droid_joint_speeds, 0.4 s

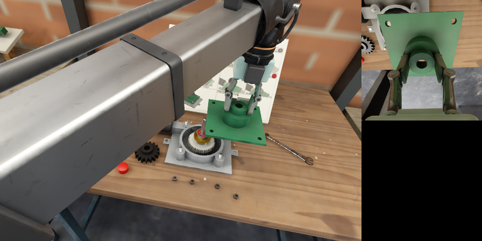R joints 3 99 148 148 0 -99 -34, 795 -41 205, 0 0 -100, 52 -86 0, 44. Torso joints 682. Base. Camera 384 -172 512, 59 44 -68, 64 -76 6

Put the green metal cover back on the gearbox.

[-0.16, -0.03, -0.019, -0.019, -0.01, 0.03, 0.14, 0.65, 0.000, 0.000, 0.000, 0.000]
